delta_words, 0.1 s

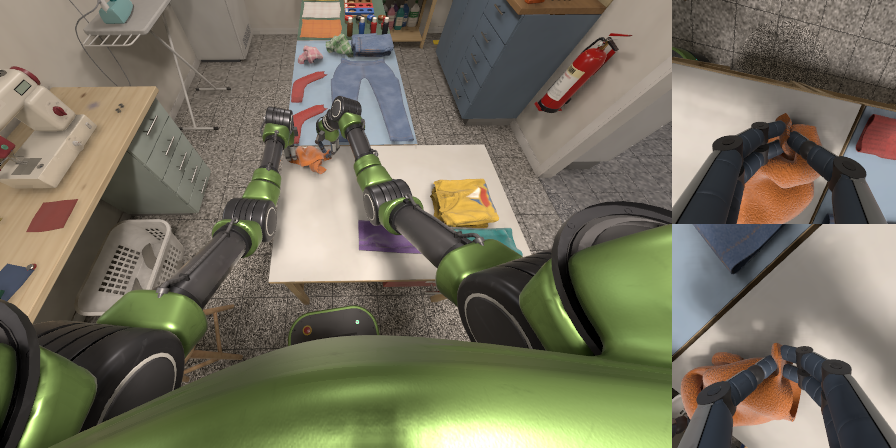R -32 689 674, -2 100 2, 85 3 -53, 2, tips 0 -16 145, 12 3 146, -12 4 147. L -179 695 664, 1 100 1, -14 -1 99, 0, tips 0 11 145, 12 -7 146, -12 -5 146. Base. Head -9 63. Camera 1558, 0 89 45, 100 0 0

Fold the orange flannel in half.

R right 9 up 24 near 13 tipaway 1 cw 2 close 2t500528485i500480489m500478488 L up 23 near 13 tipaway 2 ccw 4 close 1t500473485i500521489m500521489 B500500500
